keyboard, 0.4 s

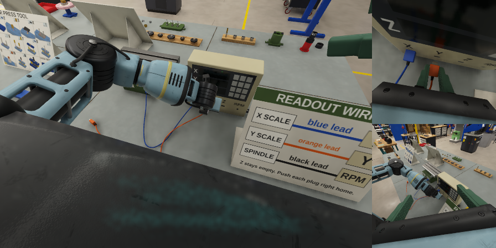R 223 82 218, -55 44 71, 73 -16 66, 110. L 92 517 476, 16 83 53, 95 1 -30, 23. Base. Head 17 54. Camera 574, 0 80 59, 100 0 0

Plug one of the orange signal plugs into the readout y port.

L> d4 f3 w2 x23
